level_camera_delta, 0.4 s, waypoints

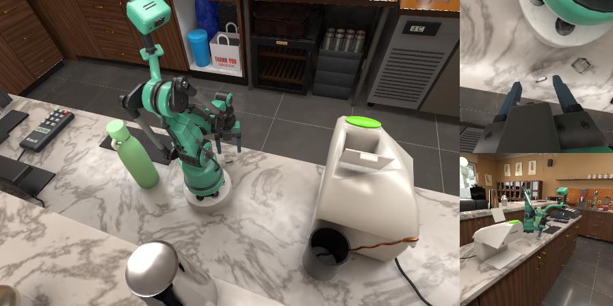R -69 644 531, -2 98 -19, -100 -2 -2, 52. Camera 700, -8 78 62, 99 10 0

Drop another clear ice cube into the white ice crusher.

R497523502501509497500
